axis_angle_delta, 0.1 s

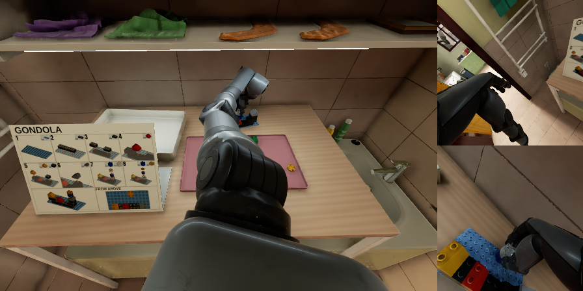R 179 -889 52, 2 1 -100, 55 -83 0, 23, tips 17 26 123, 25 66 124, 6 65 124, -14 42 56. L 551 86 349, 0 0 -100, -100 0 0, 96, tips 17 13 122, 29 -106 123, 6 -107 125, -18 -107 121. Base. Head -75 45. Camera 72 -79 594, 19 -69 -70, -96 -27 0

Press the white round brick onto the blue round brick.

right position: 0.0 0.0 0.0; rotation: 0.92 -0.25 0.30 0.2; gripper: 0.8; thumb: 0.2 2.7 -0.9; index: -0.1 -1.3 -0.4; middle: 0.0 -1.4 -0.6; ring: 0.0 0.0 0.0
left position: 0.0 0.0 0.0
base: 0.0 0.0 0.0
